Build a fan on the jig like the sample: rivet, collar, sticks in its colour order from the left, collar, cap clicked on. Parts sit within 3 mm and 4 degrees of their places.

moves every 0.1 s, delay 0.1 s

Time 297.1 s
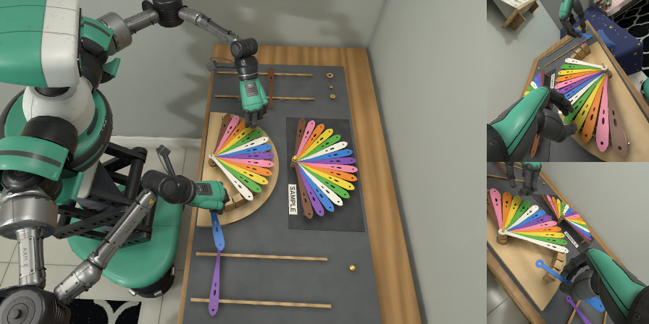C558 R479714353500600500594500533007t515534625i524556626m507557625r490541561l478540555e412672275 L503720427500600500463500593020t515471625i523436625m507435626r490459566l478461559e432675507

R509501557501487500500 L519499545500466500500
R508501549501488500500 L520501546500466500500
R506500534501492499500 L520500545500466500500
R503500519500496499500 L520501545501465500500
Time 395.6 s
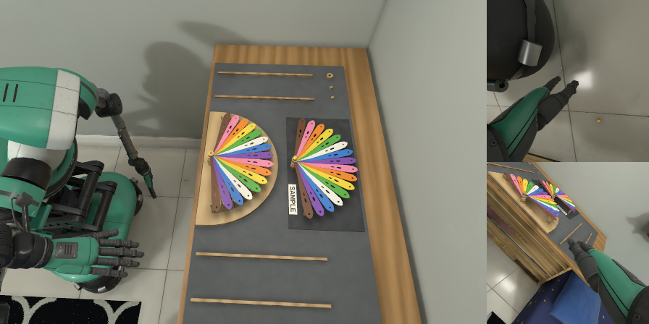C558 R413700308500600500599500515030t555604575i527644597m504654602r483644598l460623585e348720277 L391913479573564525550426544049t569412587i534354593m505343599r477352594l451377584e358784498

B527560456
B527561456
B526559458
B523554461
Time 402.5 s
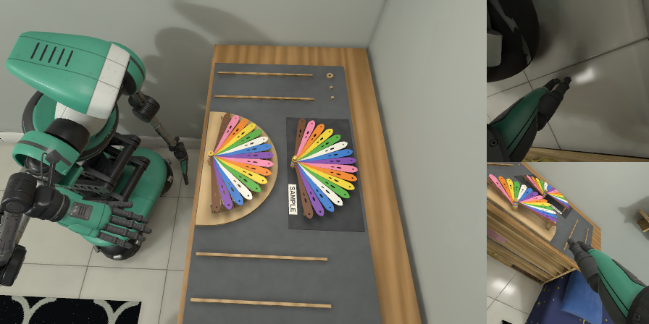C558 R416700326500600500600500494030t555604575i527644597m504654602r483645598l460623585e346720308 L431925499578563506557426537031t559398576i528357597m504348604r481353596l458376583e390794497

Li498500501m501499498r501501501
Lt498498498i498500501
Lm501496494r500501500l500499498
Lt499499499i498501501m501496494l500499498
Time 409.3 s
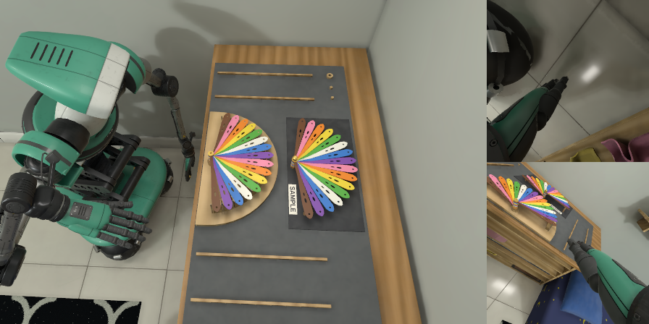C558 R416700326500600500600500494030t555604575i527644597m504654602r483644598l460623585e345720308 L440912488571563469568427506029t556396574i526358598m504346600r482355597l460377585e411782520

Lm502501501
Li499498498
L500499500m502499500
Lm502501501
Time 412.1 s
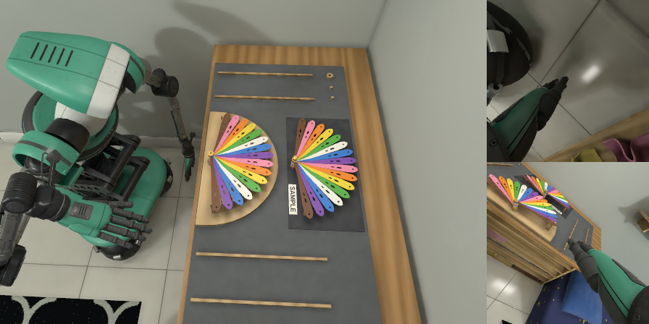C558 R416700326500600500600500495030t555604575i527644597m504654602r483644598l460623585e345720307 L438912487571563469568427507030t556396574i527356597m505346601r482355597l460377585e409782519

Li500499498m500501501 B487467523
B483459529
B481452534
Li500499498 B480447538
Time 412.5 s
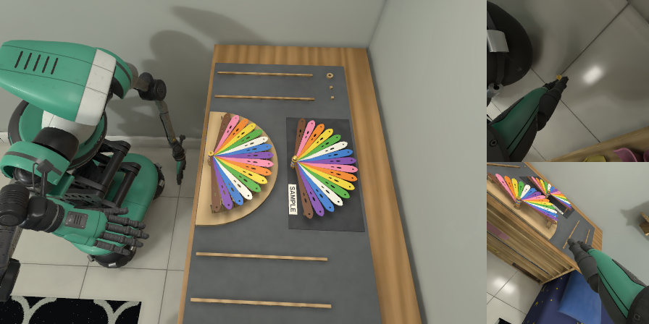C558 R414700319500600500600500503030t555604575i527644597m504654602r483644598l460623585e345720295 L423912482574563475567427512029t556396574i527357598m505347602r482355597l460377585e392782511

Li500499498 B479445539
Li500498497 B479445539
Li500498497 B479447538
B481450535
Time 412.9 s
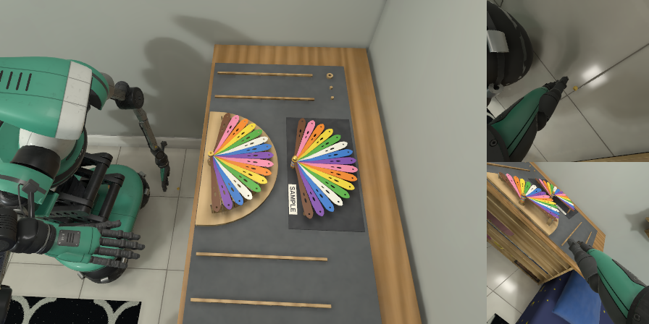C558 R412700309500600500599500514030t555604575i527644597m504654602r483644598l460623585e347720278 L404912473576563484565426519028t556396574i526359600m505347602r482355597l460377585e369782499

B483456531
B486463526
B489472520
B493482513
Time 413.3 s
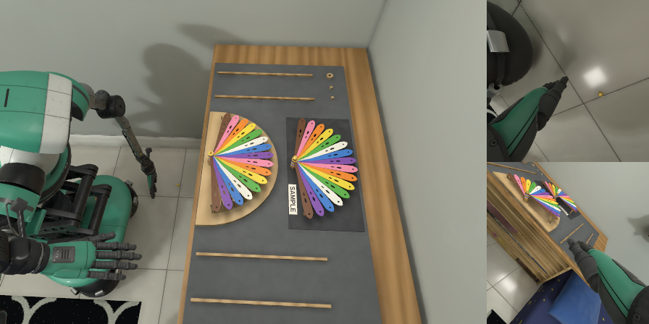C558 R412700302500600500598500522030t555604575i527644597m504654602r483644598l460623585e349720267 L391912465577563490563426524028t556396574i526359600m505347602r482355597l460377585e355782488

hold
hold
hold
B500499501
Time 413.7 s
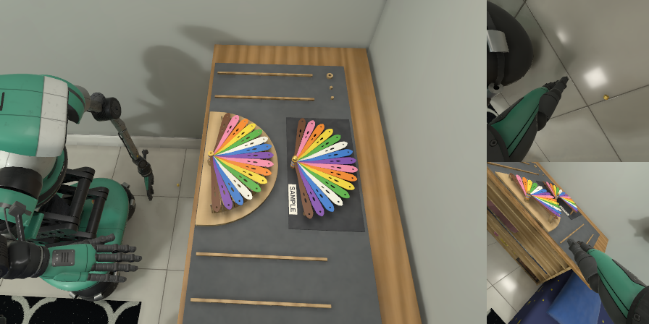C558 R412700302500600500597500523030t555604575i527644597m504654602r483644598l460623585e350720266 L390912464577563490563427525028t556396574i526359600m505347602r482355597l460377585e353782487

hold
Rt503498501i500498502m500499501
Rt519481511i499490510m501493506r500492508l500498502
Rt521453529i498481517m502479516r502452523l502483513
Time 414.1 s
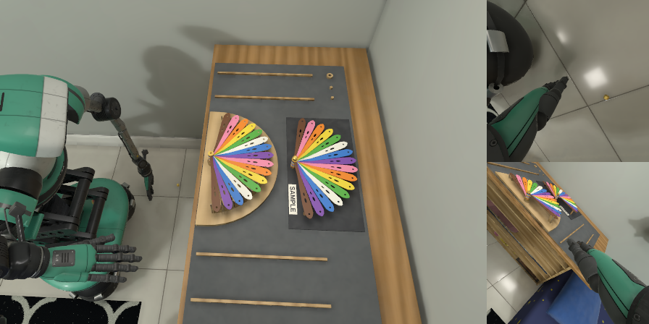C558 R412700302500600500597500523031t561600577i526640600m504651604r483643600l460622585e350720265 L390912464577563490563427525028t556396574i526359600m505347602r482355597l460377585e353782486

Rt500425543i498473520m502469519r506410504l510441515
Rt456411539i498474517m501464515r507411464l518421485
Rt446430521m501474508r504448447l514441462
Ri499490505m500486503r502486464l512478462
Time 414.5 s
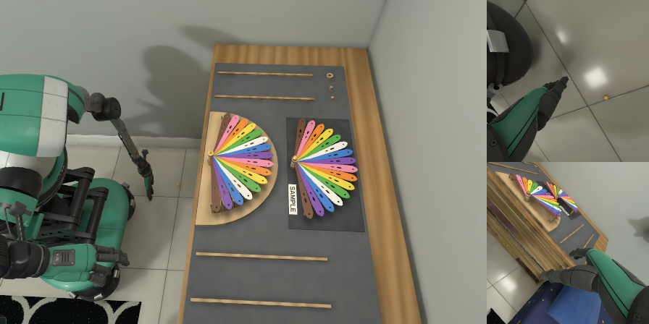C558 R412700302500600500597500523090t538506626i524610622m506611624r489541579l475541578e350720265 L390912464577563490563427525028t556396574i526359600m505347602r482355597l460377585e353782486

Rt483481497
Rt489493498i500498501r500500496l501499494
Li501497496
Rr500500499 Lt504503502i503496495m500499499
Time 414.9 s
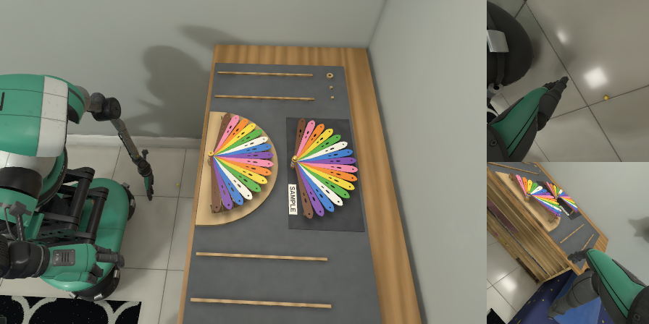C558 R412700302500600500597500523096t517489623i523606624m506607625r490540566l478539560e350720265 L390912464577563490563427525028t556396574i526359600m505347602r482355597l460377585e353782486

Lt505506505i505496494m500498498r498499499l499500500
Lt510511508i507496494m501497496r496498498l495499498
Rl500501500 Lt509511508r495497497l493499497
Lt507508505i503497495l493499497
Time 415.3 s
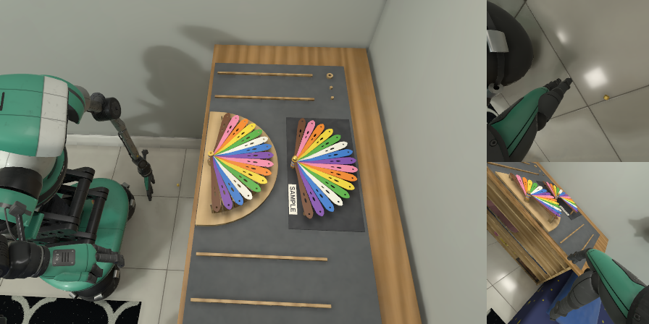C558 R412700302500600500597500523096t515488623i524606624m506607625r490540566l478539560e350720265 L390912464577563490563427525040t565406582i533357597m505345601r479353595l455376583e353782486

Lt503504503
Lt501502502m500497496
Lt501502501
Rt500502500i500499500m500499500 Lt502502500
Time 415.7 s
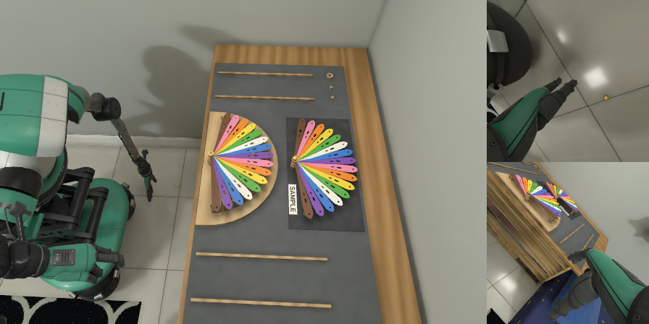C558 R412700302500600500597500523096t515488623i524606624m506607625r490540566l478539560e350720265 L390912464577563490563427525044t568410585i534357597m506345600r477353595l451376581e353782486

R500500500t500506502i500497501m500496500r500500499l501500498 Lt501502501
R501503501501499501500t500504501i500496501m500495500r500500501l501500500e495498499 L499500499500499500500
R502507503502497502500t500506501i500496501m500498500r500500499l501500500 L498500499500498500500
R503512505504495502500t500502500m500498500r500500501l500500501 L497500498500496500500
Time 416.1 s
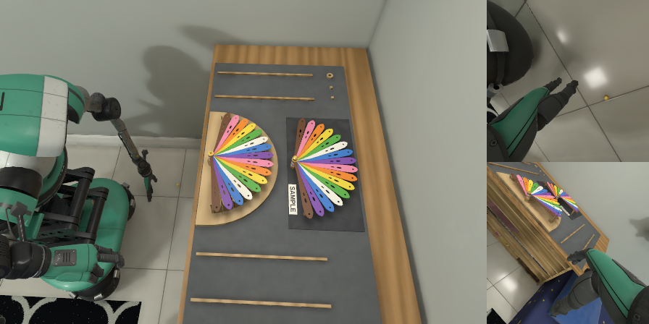C558 R413702303498600502597501525093t515494625i523601625m506603625r490540566l479539559e349719265 L389912464577563491563427526046t568412586i534357597m506344600r477353595l451376581e353782486

R505517507505494503500m500499500 L496500498499495500500
R506523510507492505500t500504501i500497500m500496500r500500499l500500499 L495500497499494499500
R508530512509490506500t500502500i500498500m500498500r500501500l500499500 L494500497499493499500
R509535514512490506500t500504500i500496500m500495500r500501500 L494500496499492500500
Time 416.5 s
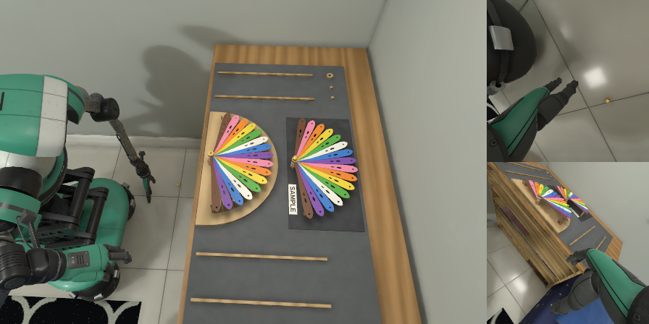C558 R415711307491599510593504536086t515498625i523598626m506600625r490540565l479539559e342718264 L387912463578562497560426532046t568412586i534357597m506344600r477353595l451376581e350783486

R509538515513490507500i500496500m500495500r500500501 L494499496499492500500
R509540516514490507500t500503500m500495500 L493500496499492500500
R509541516514491506500t500503500i500497500m500495500l500501500 L493500496499492500500
R508542516514492506500t500503500i500497500m500495500 L495500496499492499500
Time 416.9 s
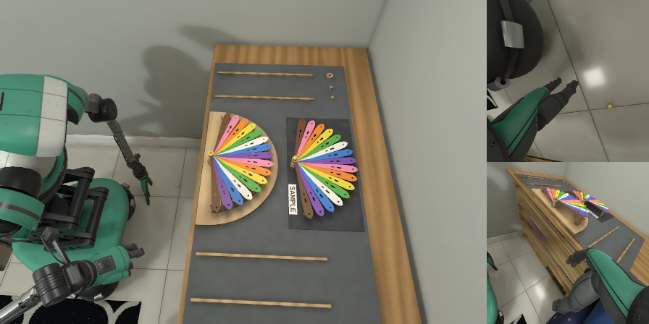C558 R419727314480594526587505549078t515501625i523594626m506594625r490540566l478539560e336715264 L385912462578563505556427539046t568412586i534357597m506344600r477353595l451376581e348783486

R507542516514493506500t500503500i500497500m500495500 L494500496499492499500
R507544516515494506500t500503500i500497500m500495500 L494500496499492500500
R506544515515495506500t500503500i500497500m500495500 L494500496499492500500
R505545515515496506500t500503500i500497500m500495500 L494500497499492499500
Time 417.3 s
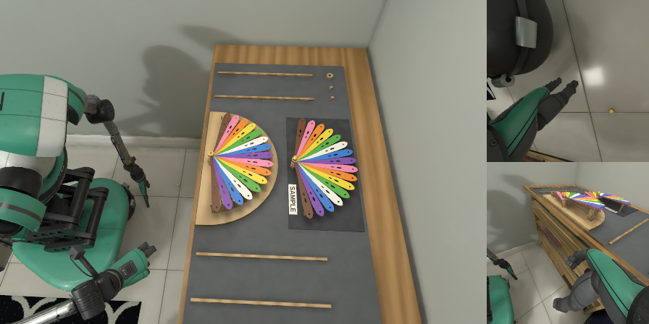C558 R421744320469585542582502558069t515504625i523590626m506587625r490540566l478539560e338718264 L383912460577562513551427546046t568412586i534357597m506344600r477353595l451376581e346784485

R504545516515498506500t500503500i500497500m500496500 L493500496499492499500
R503546517514499506500t500503500i501497500m500495500 L494500496499492500500
R502547517514500507500t500503500i501496500 L495500496499493500500
R501548516514500507500t500508500i500492500m500495500 L496500498499494500500
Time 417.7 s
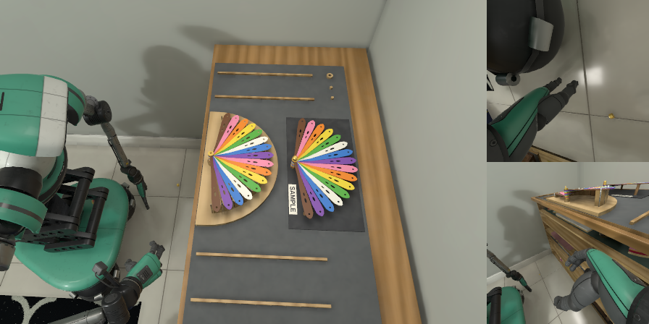C558 R423763328460572557580497559061t515508625i524586626m506582625r490540566l478539560e342726264 L380913459575562521545428553046t568412586i534357597m506344600r477353595l451376581e343785484

R500549516514501506500t500503500i500496500 L497500498500496500500
R499549516513503506500t500507500i500496500m500495500e510525505 L498499499500497500500
R497549517512504507500t499503500i500495500e508525506
R496549517512505507500t499503500m500495500e507528508
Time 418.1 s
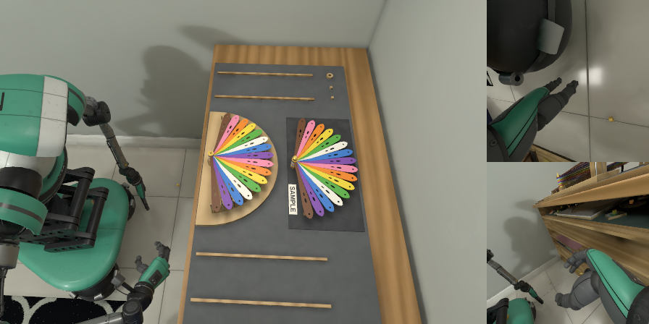C558 R422783335456556570582494556048t515515625i524579626m506576625r490540566l478539560e347737266 L379912459574562524542428555046t568412586i534357597m506344600r477353595l451376581e342785484

R495551517511506507500t500504500i500495500e506532510 L500500500
R494552517510506508500t500504500i500494500m500495500e503536512
R493551517510507508500t500505500i500494500e497542516
R491551518509507508500t500505500e491546521
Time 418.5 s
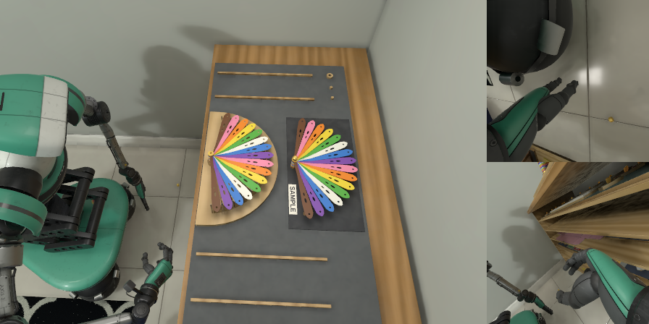C558 R420804342457539581587495548038t515519625i524572626m506571625r490540566l478539560e348752271 L379913458574562524542428555046t568412586i534357597m506344600r477353595l451376581e342785484

R489551518508508509500t500504499i500497499m500498499r500500499e486548526
R487552518507508509500t500508498i500496499m500497499r500500497l501500498e483547530
R486552518507509509500t500501500i500501500m501500500r500500499l501500500e482543532
R484552518506509510500r500500501e483537533
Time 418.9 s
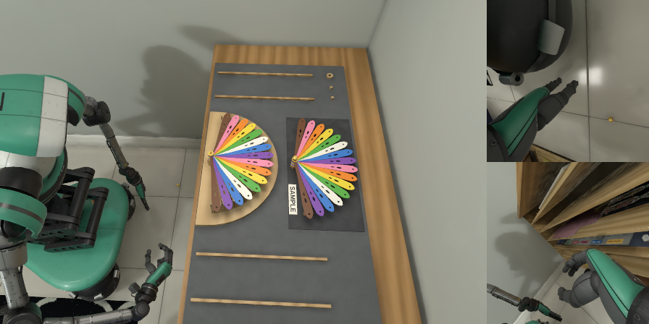C558 R415825350463524590592502538028t515525624i524568625m506569625r490540565l479539559e342771283 L379913459574562524542428555046t568412586i534357597m506344600r477353595l451376581e342785484

R482552519505509511500m500502501e486531532
R480551519504509511500e488525530
R479550519503510511500
R478548519502509511500e488520532
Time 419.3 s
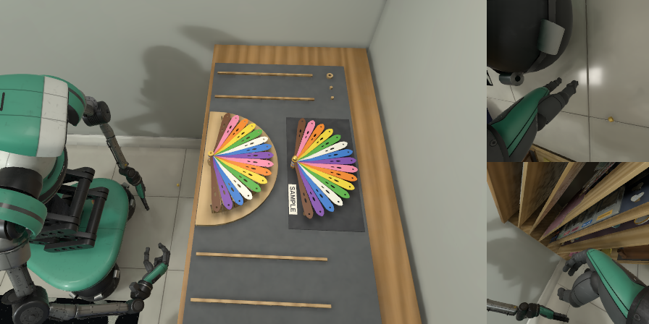C558 R407846358472512595595515526033t515523625i524571625m506570626r490540566l479539560e337782296 L379913459574562524542428555046t568412586i534357597m506344600r477353595l451376581e342785484

R477546519501509511500
R478541517500507510500
R480535514500506509500
R484526511499505507500
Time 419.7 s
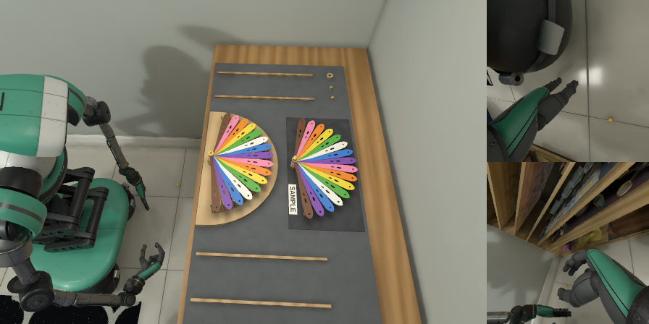C558 R399863365481507598594529517033t515523625i524571625m506570626r490540566l479539560e334789308 L379913459574562524542428555046t568412586i534357597m506344600r477353595l451376581e342785483

R488518509499504505500
R493511505499502503500
R497506503500501502500
R499502501500500501500
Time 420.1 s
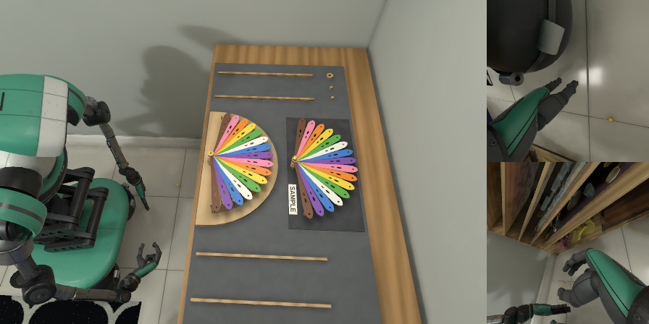C558 R395868367484506599593534513033t515523625i524571625m506570626r490540566l479539560e333790312 L379913459574562524542428555046t568412586i534357597m506344600r477353595l451376581e342785483

hold
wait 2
B501501500
B506504503
B514508507
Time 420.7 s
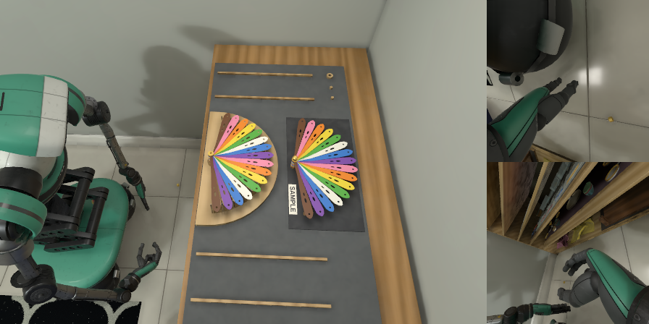C558 R395868368484506598593534513033t515523625i524571625m506570626r490540566l479539560e334790312 L379912459574562524542428555046t568412586i534357597m506344600r477353595l451376581e342785484

B523512511
B529516514
B534519517
B538521519
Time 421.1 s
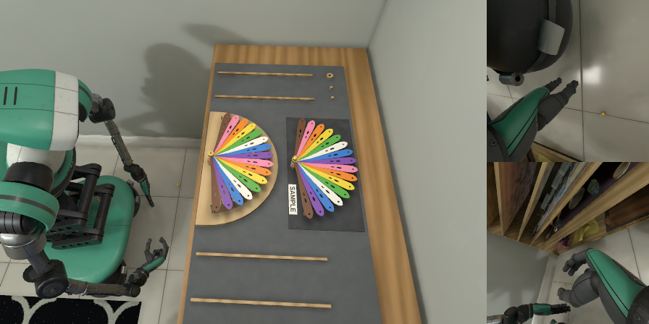C558 R406868376481506598593534516033t515523625i524571625m506570626r490540566l479539560e348790319 L387913466574562527540428556046t568412586i534357597m506344600r477353595l451376581e350785491

B541523520
B543524521
B543524521
B541523521
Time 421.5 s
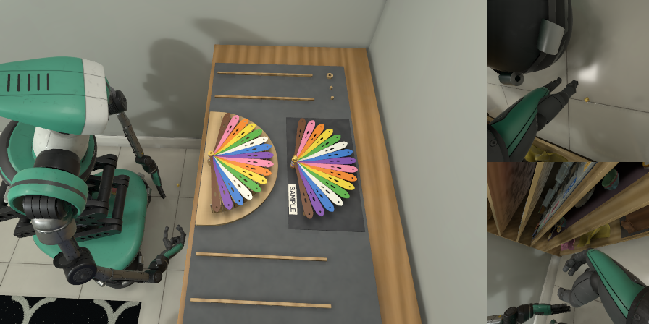C558 R424868391475506597592534521033t515523625i524571625m506570626r490540566l479539560e370790331 L400913480572562531537428559046t568412586i534357597m506344600r477353595l451376581e361785503

B538522519
B534519517
B528516514
B521512511
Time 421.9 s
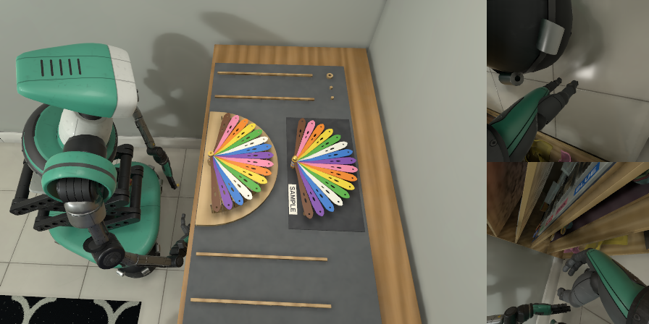C558 R439868406470506595590534526033t515523625i524571625m506570626r490540566l479539560e387790343 L410913494570562535534428561046t568412586i534357597m506344600r477353595l451376581e370785514

L500499500 B514508507
B507503503
hold
hold
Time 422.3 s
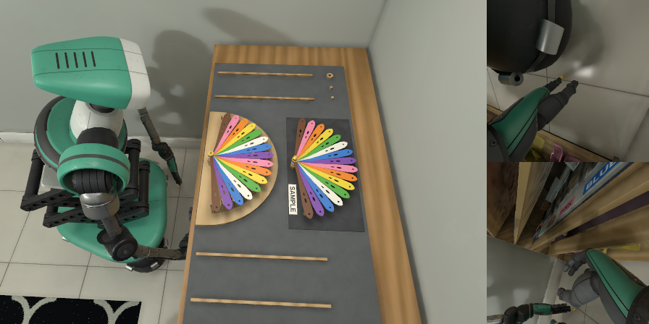C558 R444868411468506595590534528033t515523625i524571625m506570626r490540566l479539560e392790346 L414913498570562536533428561046t568412586i534357597m506344600r477353595l451376581e373785516

hold
hold
L500502500
L500505500
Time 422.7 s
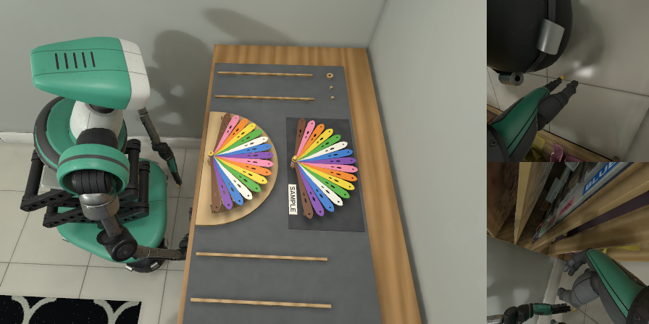C558 R444868410468506595590534528033t515523625i524571625m506570626r490540566l479539560e392790345 L414913498570562536533428561046t568412586i534357597m506344600r477353595l451376581e373785516

L501509499
L501512499
L503513499500500499500
L501513499500499500500
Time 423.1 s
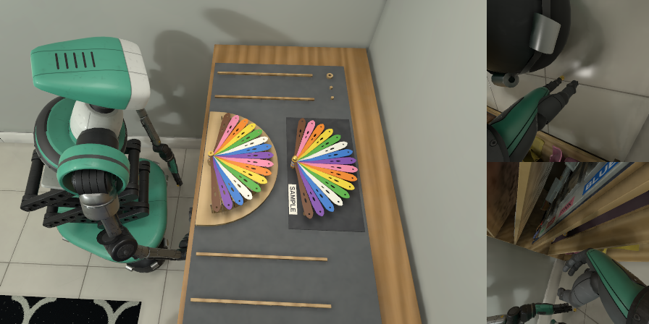C558 R444868410468506595590534528033t515523625i524571625m506570626r490540566l479539560e392790345 L414917498570562536533428561046t568412586i534357597m506344600r477353595l451376581e372789509

L499511499
L499508500
L499504500
hold
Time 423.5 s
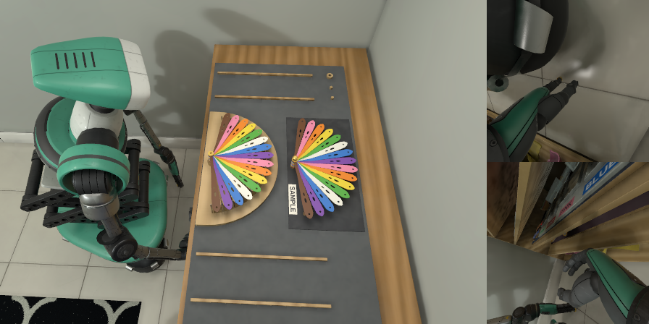C558 R444868411468506595590534528033t515523625i524571625m506570626r490540566l479539560e392790345 L414921497569562536532428561046t568412586i534357597m506344600r477353595l451376581e372791503

hold
L500502500
L500504499
L499504499
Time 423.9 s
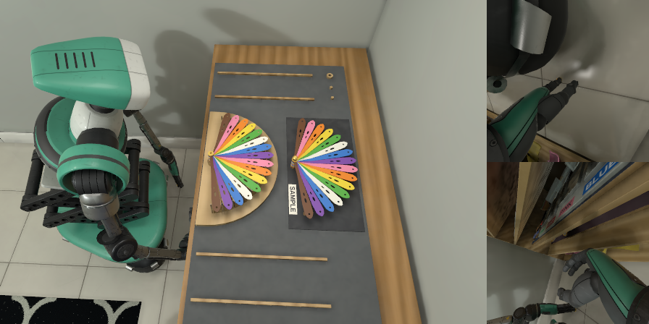C558 R444868410468506595590534528033t515523625i524571625m506570626r490540566l479539560e392790345 L414921497569562536532428561046t568412586i534357597m506344600r477353595l451376581e373792501

L499504499
L498506499
L500507499
L501506500
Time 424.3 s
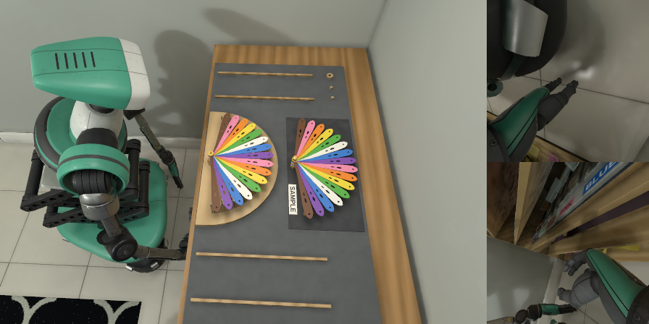C558 R444868410468506595590534528033t515523625i524571625m506570626r490540566l479539560e392790345 L414924497570562536532428561046t568412586i534357597m506344600r477353595l451376581e377793497

L502504502
hold
hold
hold
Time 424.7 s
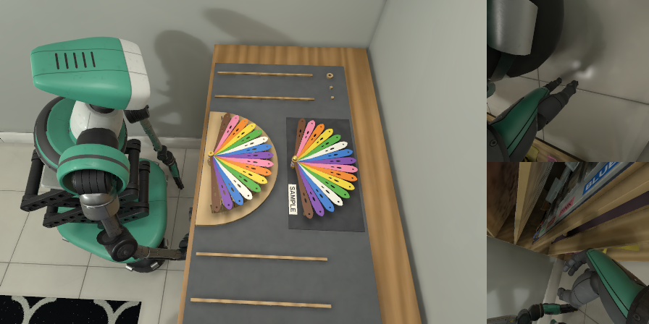C558 R444868410468506595590534528033t515523625i524571625m506570626r490540566l479539560e392790345 L414925497570562536532428561046t568412586i534357597m506344600r477353595l451376581e380793495

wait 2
Lm500498497r500499498
Lt499498499i500497496
Lt496494496i497497496r501499499l500500501
L500500500t496491492i495499499m499499498r502499499l503501502
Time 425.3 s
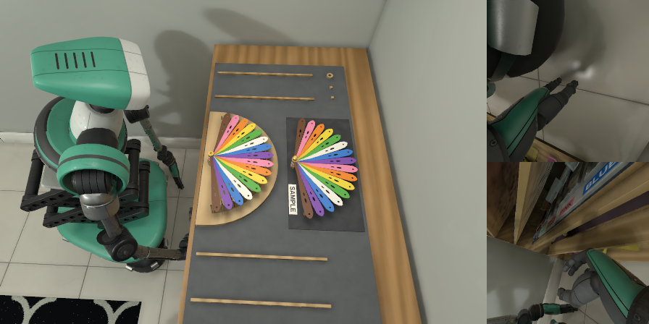C558 R444868410468506595590534528033t515523625i524571625m506570626r490540566l479539560e392790345 L414925497569562537532428561045t567410585i533356596m506344600r478354596l451376581e380793494

Lt494489490i494499499m499502502r504498498l506501503
Lt493492493r504500500l507499500
Lt492494497i498499499m500503503l505498498
Lt493497499m500498497r501501501l503498498
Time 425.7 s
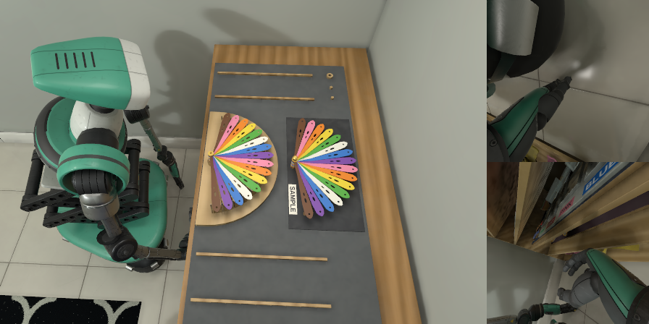C558 R444868410468506595590534528033t515523625i524571625m506570626r490540566l479539560e392790345 L414925497569562536532428561030t560399576i528357598m504350606r482353595l459378586e380793494

Lt496498500i499499498m501497495r500502502l501499498
Lt498499499m501495493
Li499499498m501496494r500501501
Lt500499499i499498497m501496493
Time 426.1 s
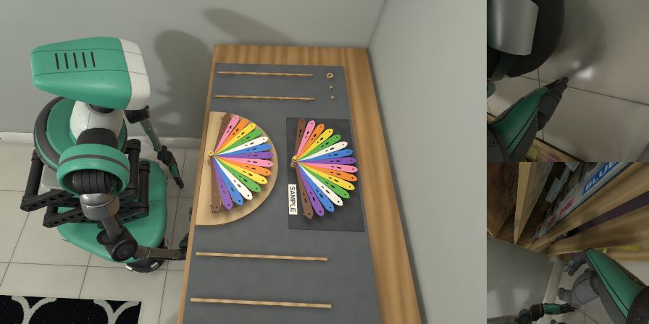C558 R444868410468506595590534528033t515523625i524571625m506570626r490540566l479539560e392790345 L414925497569562536532428561028t555397575i527358599m504349605r482355597l460379587e380793494

Lm501496493
Lm501496493
L500499500i499498496m501497493
L498498499m501497493
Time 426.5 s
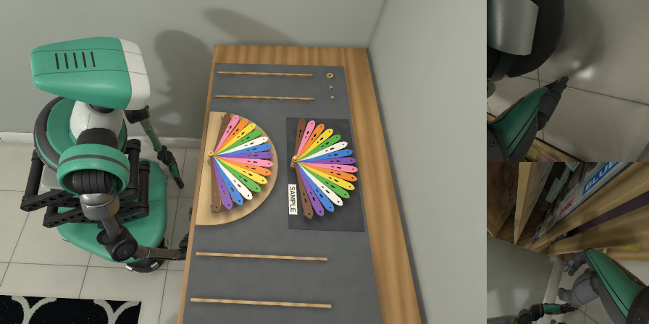C558 R444868410468506595590534528033t515523625i524571625m506570626r490540566l479539560e392790345 L414925497569562536532428561029t556396574i527357598m504346602r482355597l460379587e380793494

L497495497i499498495m501499496
L502490500i500499499m500501501
L506487503500500499500i500502502m500501503
L505487502i500503504m500502504
